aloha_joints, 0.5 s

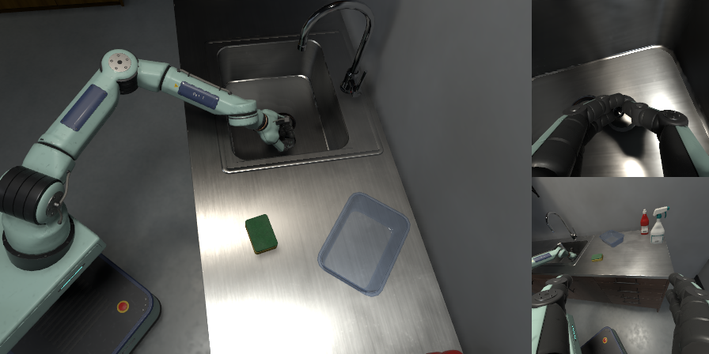R joints -30 -10 -13 112 14 55 28, 481 -65 1277, 39 75 -54, 77 -58 -25, 152, tips 0 -92 177, 15 90 178, -15 90 178. L joints -72 -66 -98 90 -130 58 109, 392 902 782, 34 50 -80, 65 -74 -19, 3, tips 0 14 175, 15 -2 175, -15 -20 178. Torso joints 452. Camera 704 197 1973, -21 40 -89, 82 57 6
[-1.253, -1.150, -1.704, 1.571, -2.266, 1.005, 1.895, 0.02, 0.000, 0.014, 0.175, 0.015, -0.002, 0.175, -0.015, -0.020, 0.178, -0.530, -0.173, -0.234, 1.958, 0.237, 0.965, 0.489, 1.00, 0.000, -0.092, 0.177, 0.015, 0.090, 0.178, -0.015, 0.090, 0.178, 0.452]

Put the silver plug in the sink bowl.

[-1.259, -1.172, -1.717, 1.564, -2.288, 0.994, 1.906, 0.00, 0.000, 0.007, 0.172, 0.015, -0.002, 0.174, -0.015, -0.008, 0.174, -0.530, -0.172, -0.232, 1.957, 0.236, 0.964, 0.491, 1.00, 0.000, -0.092, 0.177, 0.015, 0.090, 0.178, -0.015, 0.090, 0.178, 0.452]
